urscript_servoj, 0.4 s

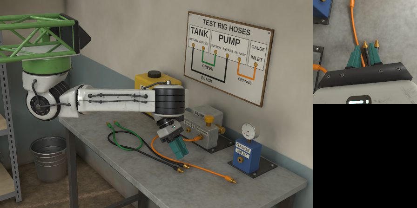R joints 44 96 -107 108 -118 96 131, 800 -76 59, 25 -55 -80, -91 -42 0, 25. Torso joints 389. Base. Camera 45 -1106 789, 48 79 -38, 86 -51 4
servoj([0.7668, 1.6782, -1.8691, 1.8784, -2.0577, 1.6770, 2.2879])
rq_move(186)
set_torso([0.389])
set_base([0.000, 0.000, 0.0000])

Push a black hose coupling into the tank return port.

servoj([0.7889, 1.6268, -1.9239, 1.8125, -2.1246, 1.6133, 2.2579])
set_base([0.000, 0.000, 0.0002])
